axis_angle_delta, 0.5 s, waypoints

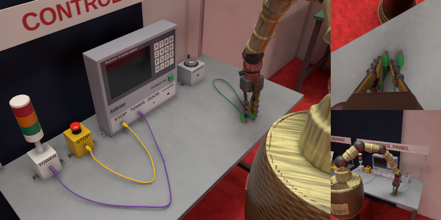R 238 -540 873, -13 13 -98, 76 65 -1, 19. Base. Camera 222 556 1735, 28 -72 -63, -94 -35 -2

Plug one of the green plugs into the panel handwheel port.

position: 0.9 0.3 3.5; rotation: -0.06 -0.16 0.99 6.3; gripper: 0.0
base: 0.0 0.0 0.0
